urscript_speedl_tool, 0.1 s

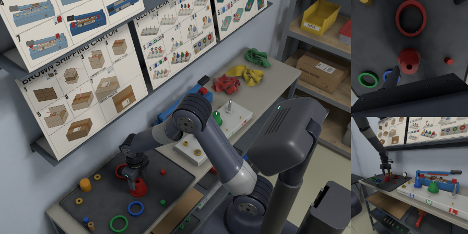R -150 1211 835, 0 100 0, 54 0 84, 58. Base. Camera 2114, 0 71 70, 100 0 0

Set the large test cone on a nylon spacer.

speedl(in_tool([0.000, -0.001, 0.004, 0.00, 0.00, 0.00]), a=5)
rq_move(121)
set_base([0.000, 0.000, 0.00])
